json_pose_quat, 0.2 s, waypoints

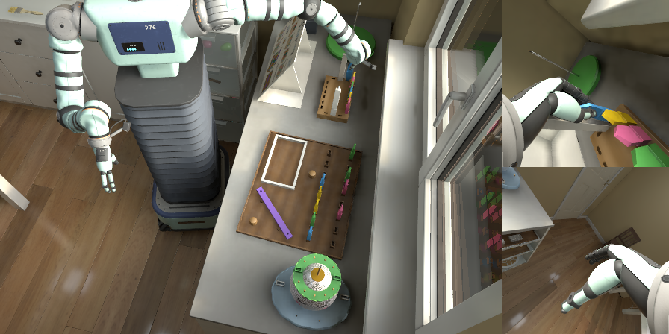R 456 -100 293, 0 0 -100, 100 0 0, 81, tips 13 -10 103, 18 89 104, 3 90 105. L -136 764 115, -6 -12 -99, 94 -33 -2, 2, tips 13 -32 105, 18 -47 106, 3 -47 105. Base. Camera 1124 334 1405, -52 -1 -85, 3 100 -3
{"right": {"position": [0.456, -0.100, 0.293], "rotation": [0.000, 0.707, 0.707, -0.001], "gripper": 0.081, "thumb": [0.013, -0.010, 0.103], "index": [0.018, 0.089, 0.104], "middle": [0.003, 0.090, 0.105]}, "left": {"position": [-0.136, 0.764, 0.115], "rotation": [0.030, 0.813, 0.579, -0.060], "gripper": 0.002, "thumb": [0.013, -0.032, 0.105], "index": [0.018, -0.047, 0.106], "middle": [0.003, -0.047, 0.105]}, "base": [0.000, 0.000, 0.000]}

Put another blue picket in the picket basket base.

{"right": {"position": [0.455, -0.100, 0.293]}, "left": {"position": [-0.135, 0.763, 0.109], "rotation": [0.025, 0.816, 0.574, -0.064], "gripper": 0.000, "thumb": [0.015, -0.044, 0.101], "index": [0.017, -0.040, 0.103], "middle": [0.003, -0.043, 0.103]}}
